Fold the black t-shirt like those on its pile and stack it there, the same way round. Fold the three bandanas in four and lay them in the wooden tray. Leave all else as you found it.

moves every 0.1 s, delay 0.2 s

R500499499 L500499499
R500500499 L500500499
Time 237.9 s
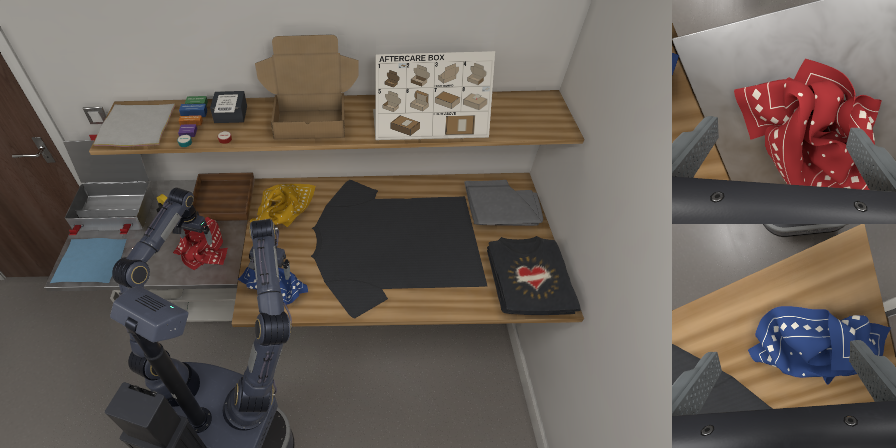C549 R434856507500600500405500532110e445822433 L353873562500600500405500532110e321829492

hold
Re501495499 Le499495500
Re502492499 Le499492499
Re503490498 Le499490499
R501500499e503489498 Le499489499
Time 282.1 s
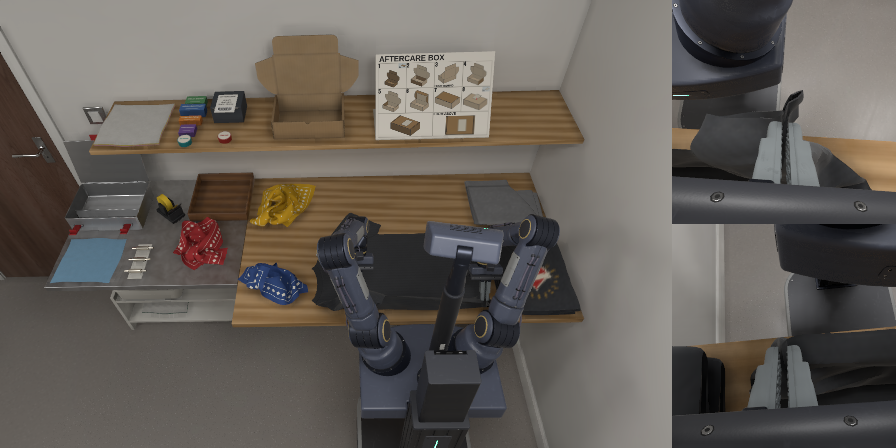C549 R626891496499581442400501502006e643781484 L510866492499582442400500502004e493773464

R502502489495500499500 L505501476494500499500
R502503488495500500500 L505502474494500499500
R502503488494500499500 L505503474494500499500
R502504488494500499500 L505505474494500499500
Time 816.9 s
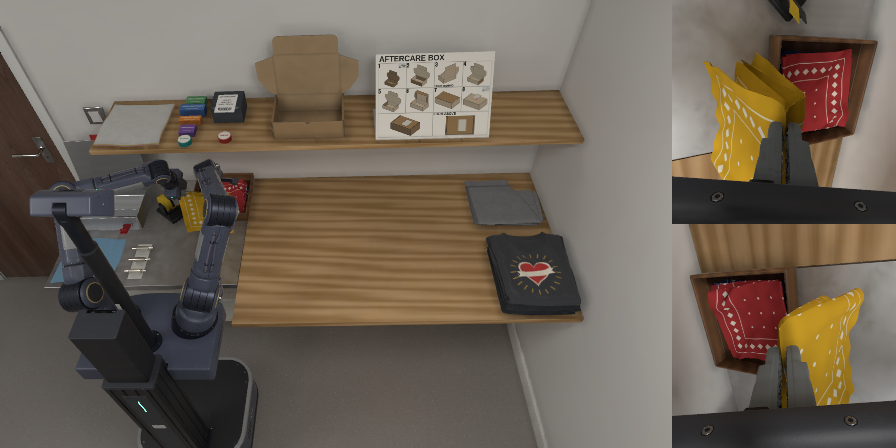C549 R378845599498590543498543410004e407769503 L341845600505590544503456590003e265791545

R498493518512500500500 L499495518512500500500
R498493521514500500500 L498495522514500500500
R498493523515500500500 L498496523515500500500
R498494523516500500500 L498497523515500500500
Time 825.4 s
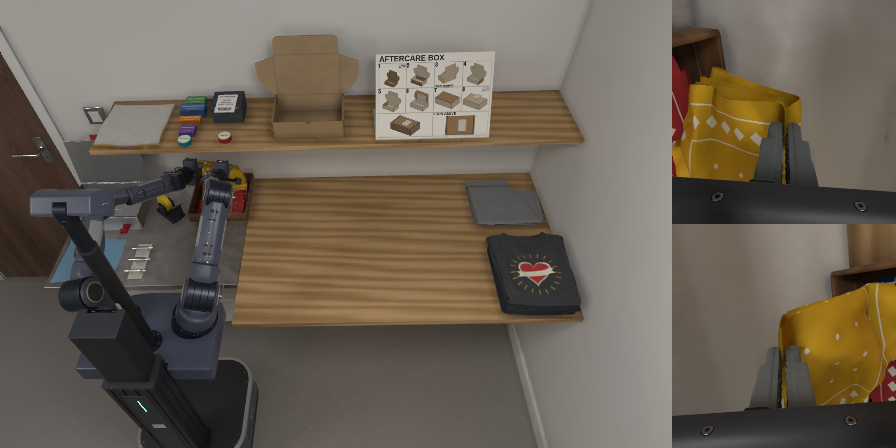C549 R376865657512544589493590457004e393794545 L341869667519544588508410543003e276821562

hold
hold
hold
hold
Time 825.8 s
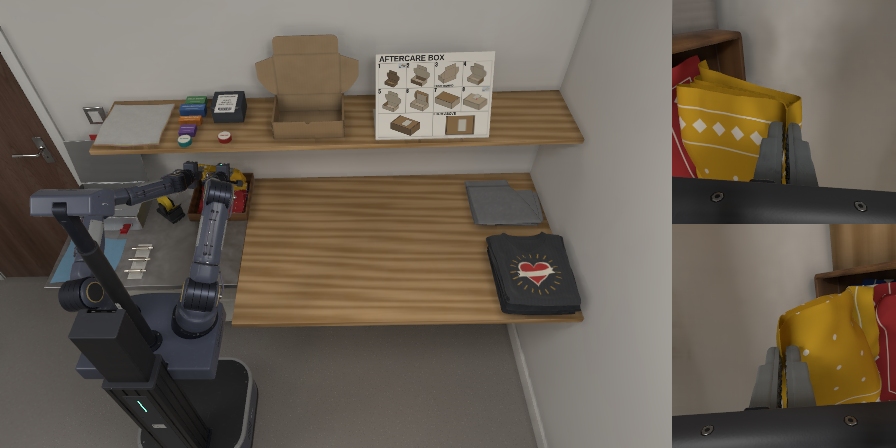C549 R376867656511547588493588454004e394794545 L341872665517547587508412546003e277820562

hold
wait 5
R499498500500499500500 L499498500
R499497502 L499496501501500499500
R500496505501499500500 L499494503502499499500
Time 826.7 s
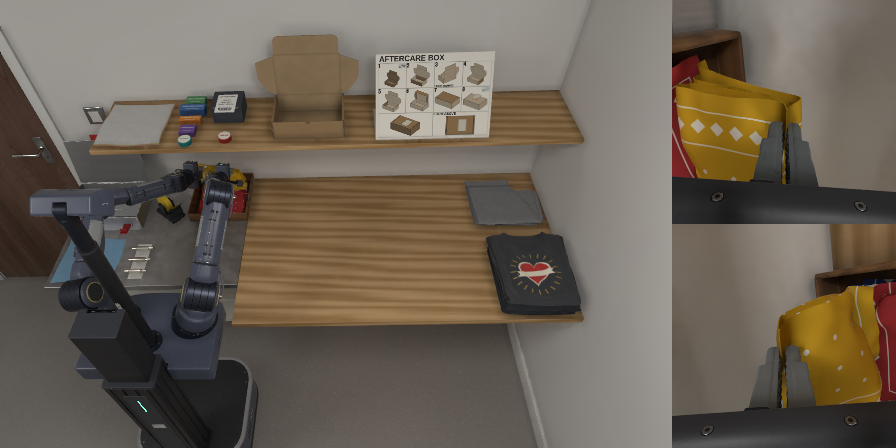C549 R376867656511547588493588454004e394794545 L341872665517547587508412546003e277820562

R500496508502498500500 L498493505502498500500
R500495510503498500500 L499492506502498500500
R500494512503498500500 L499490507502498500500
R499494513503497500500 L498490508503498500500
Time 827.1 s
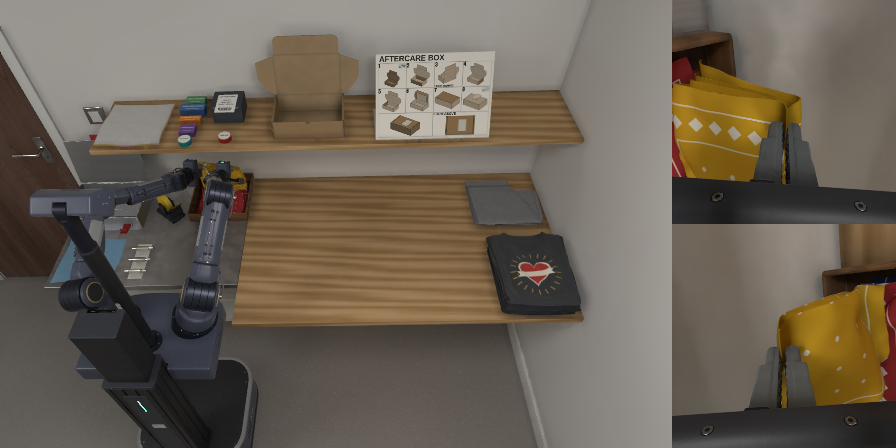C549 R376866659509545589494589455004e394795546 L340869667516545588506411545003e277820562

R500494513503497500500 L498491508503498499500
R500494512503497500500 L499492508503498499500
R499494513503498500500 L499492508503497500500
R500495514503498500500 L499492508503497500500
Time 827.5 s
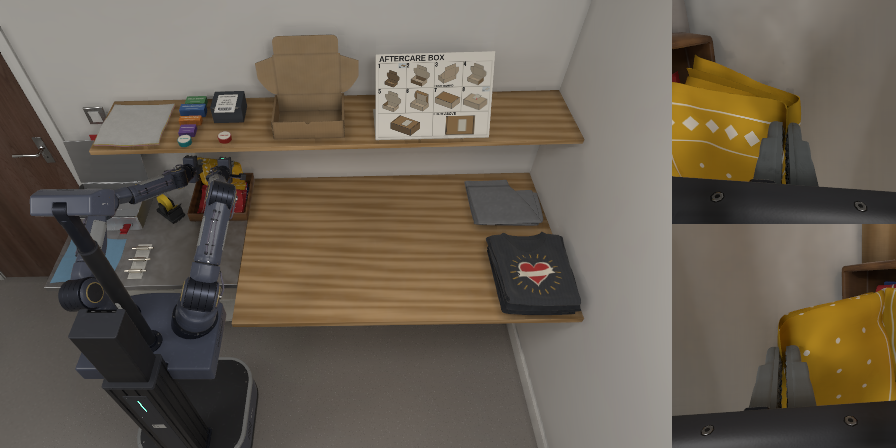C549 R376864665506542591496591459004e394798548 L340866671514542590504409541003e280821562

R500496514503498500500 L499492508503498500500
R500496514503497500500 L499493509504498500500
R500495513503497500500 L499493508504498500500
R500494511503498500500 L499492507503498500500
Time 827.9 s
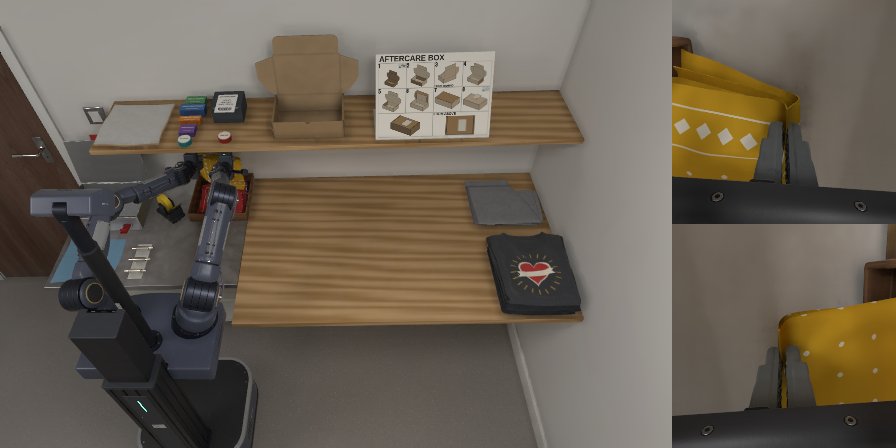C549 R376862671503538592497592462004e394802550 L340863675510538592503407538003e284823563

R499492510504498500500 L499492505503498500500
R500490508504499499500 L500491504504498500500
R500488507504499500500 L500489504504498499500
R499484505505499500500 L500489503504499499500
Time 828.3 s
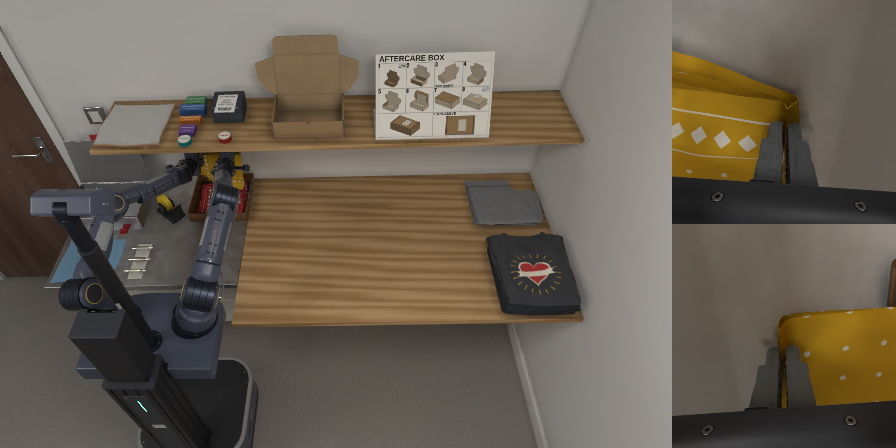C549 R377860677500534594499594466004e395806552 L340860678508533594501406533003e287825563

R500483503505499500500 L499489501504499500500
R499483501 L499489499503500500500
R500484499502500500500 L499489499502500500500
R499485497 L498489498
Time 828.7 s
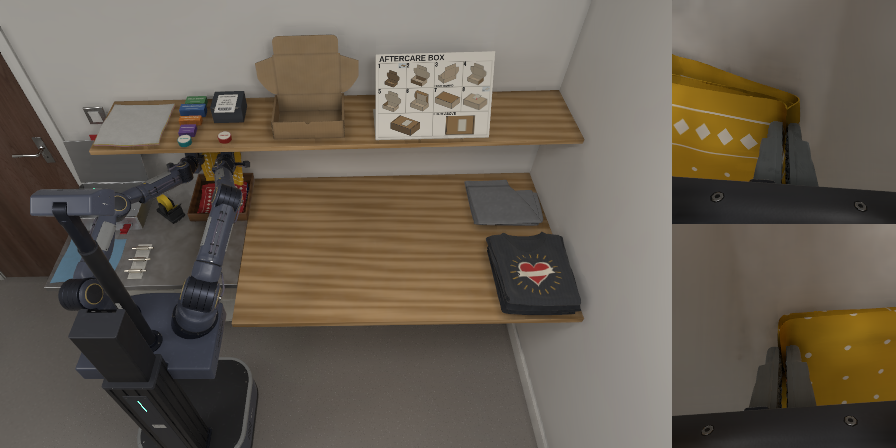C549 R377854679499528596499596472004e397807552 L341856680506529596500404529003e289825562

R499486497 L499489497501500500500
R499484496501500500500 L500488496
R499484495 L500489495501501500500
R499486494 L500488495e496497500
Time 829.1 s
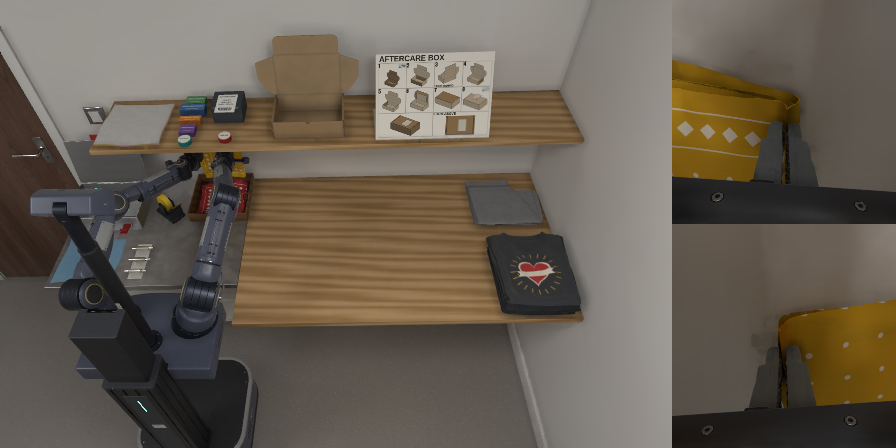C549 R377848679499527596500596473004e396804551 L340852680506527596500404527003e289822562

R499488494 L499490495501500500500e496499500
R499492495501501500500 L499494495
R500494496 L499495496
R500496497
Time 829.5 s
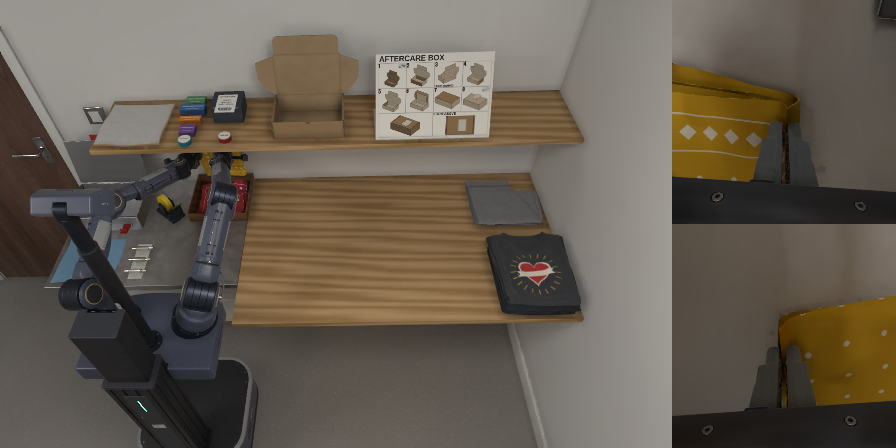C549 R376843677499527596500596473004e395800549 L341848678507526596500404526003e287820562

hold
hold
hold
hold
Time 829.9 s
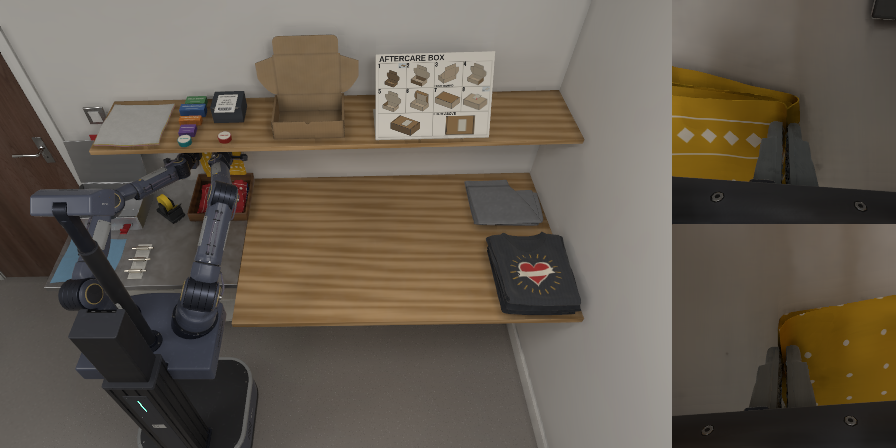C549 R377842676500526596499596474004e396799548 L340847677507526596500404526003e286819561

hold
hold
hold
hold
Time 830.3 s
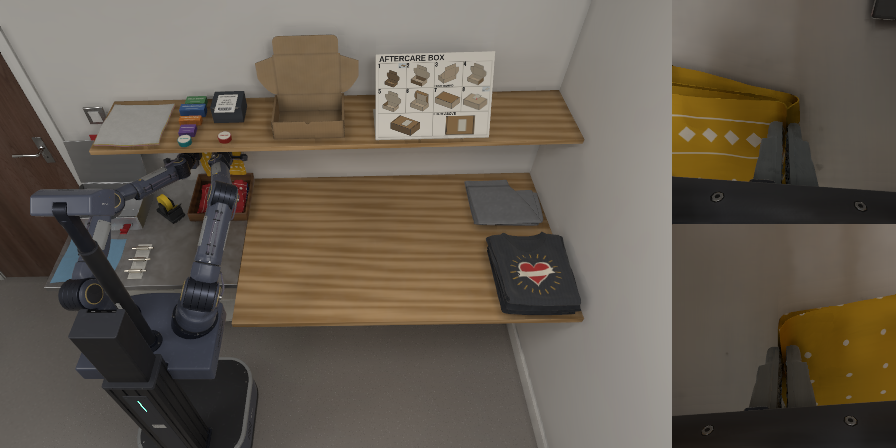C549 R377842676499526596499596474004e396799548 L340847678507526596500404526003e286819561

hold
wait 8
R498503499 L499505500501501500500
R498508499500501500500 L498511501
R498511499 L499516502500501501500
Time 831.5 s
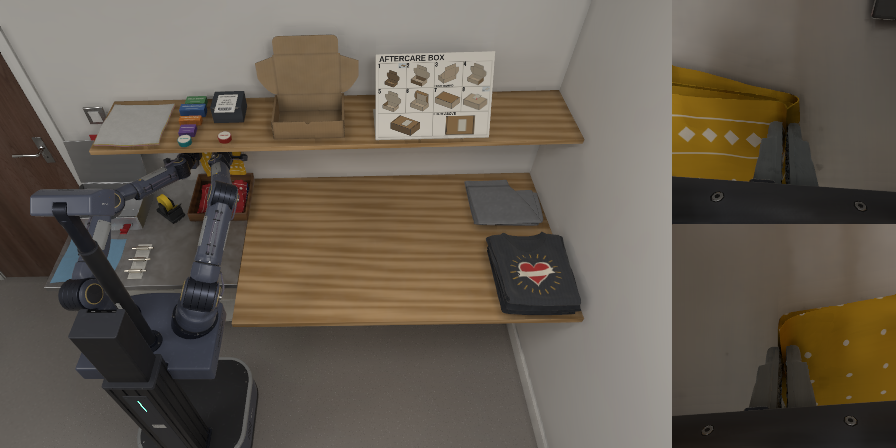C549 R377842676499526596499596474004e396799548 L340847678507526596500404526003e286819561

R499511497499502500500 L500517501498502500500
R500514489497503500500 L501520495497503500500
R499517481496503500500e495493497 L500521487496503500500
R499521475495503500500e499492495 L500522480495503500500
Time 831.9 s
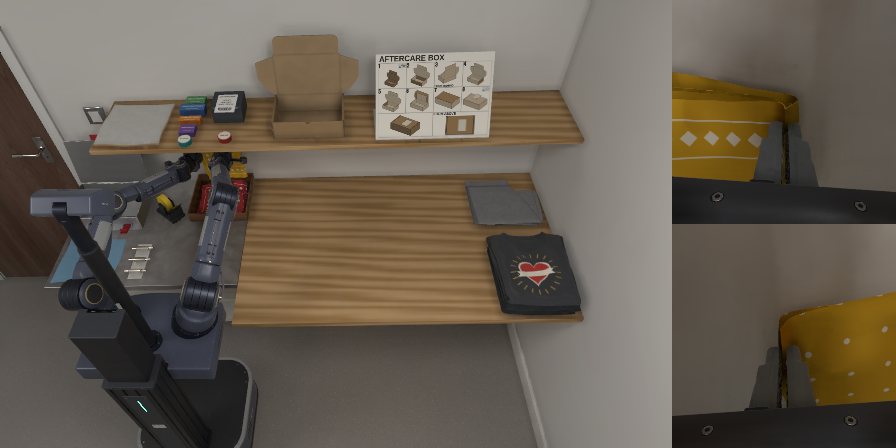C549 R376847676501527596499596473004e396801549 L340853679509527596501404527003e286822562

R500526472493502500500 L499524475493502500500
R501529473492501500500 L500525474492500501500
R501527476491500501500 L499524475491499501500
R501526478490499501500 L500524476491499501500
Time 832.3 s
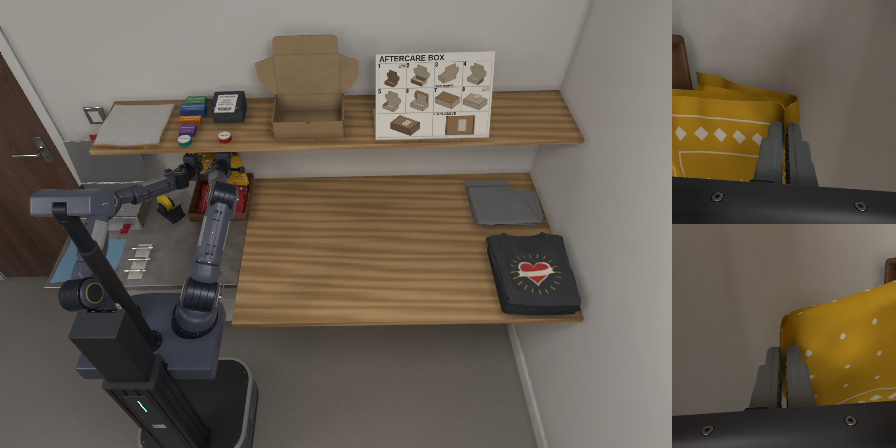C549 R376856667505535594497594465004e396797547 L340863671512534593503406534003e281821562

R500523481491499501500 L499520479491499501500e494501500
R500518486493499500500 L499515484492499500500
R500512490495499500500 L499511489494500500500
R500506494497500500500 L500505493
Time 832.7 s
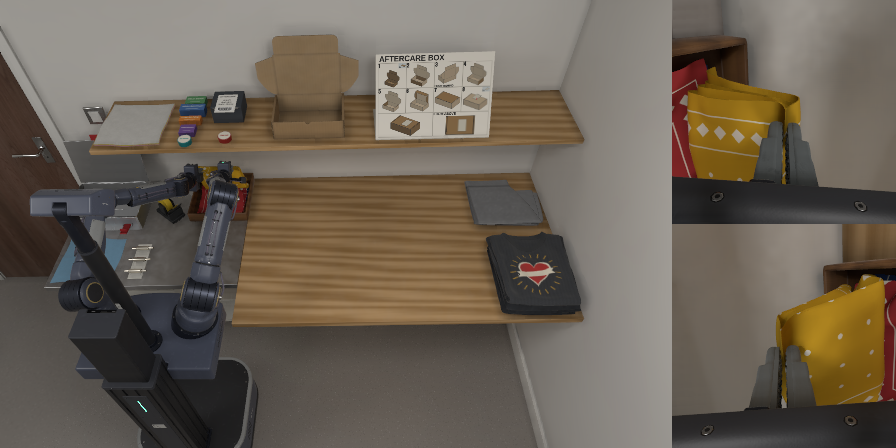C549 R376867658503547588496588453004e397795545 L340873662510546588504411546003e278819562

L500501497499500500500
hold
hold
hold
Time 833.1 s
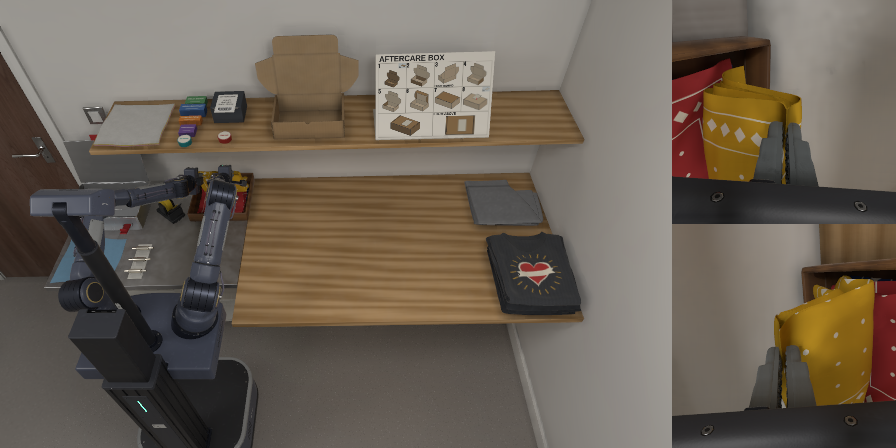C549 R376871655503551586497586449004e396794545 L340877659510551585504414551003e277819562

hold
R500500498499500500500 L500500498499500500500
R500502496498499500500 L500502497
R500504495497499500500 L500504495497499500500
R501506493496500501500 L501506493496499501500
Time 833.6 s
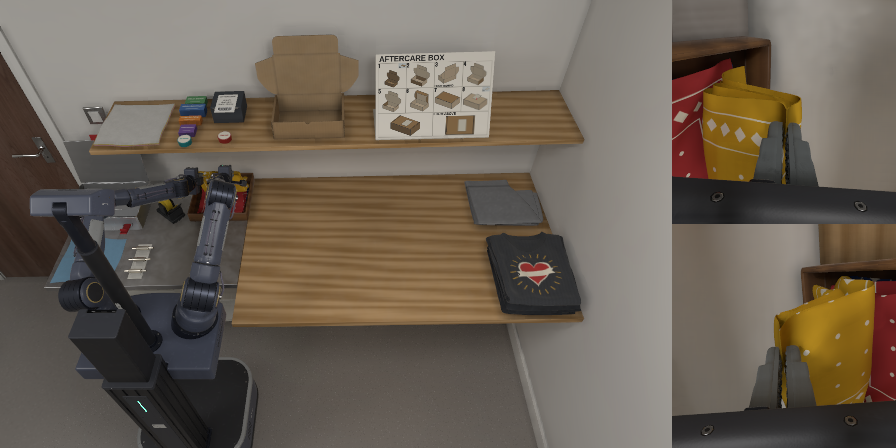C549 R376871655503552585496586448004e395794545 L340877659510551585504414551003e277819562

R501508492495500500500 L501507491495500501500
R501509491494500500500 L501509490494500500500
R501510490494499500500 L500508490494499500500
R501509490494499501500 L500509490494499500500
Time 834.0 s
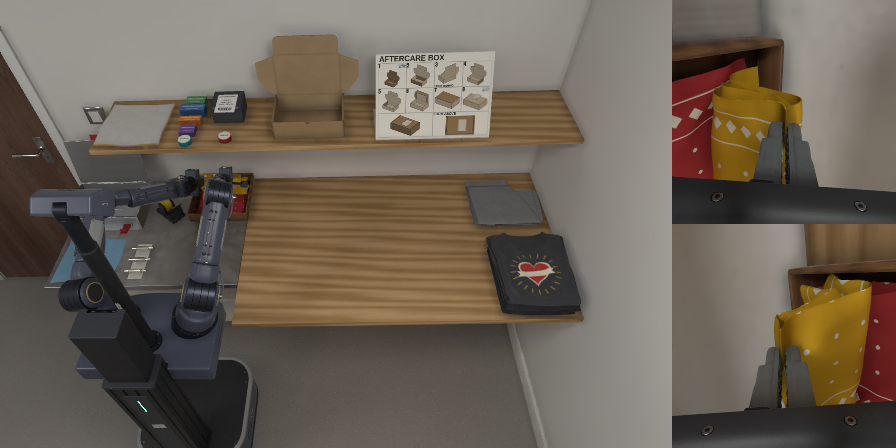C549 R376874653502557582496582444004e393793544 L341879657509556582504417556003e278819562

R502509491494500500500e487498500 L501509489494500500500
R501508491494500500500e498501501 L500509489494500500500
R501510490494500500500 L501508490494499500500
R501511489493500501500 L501508490493499500500
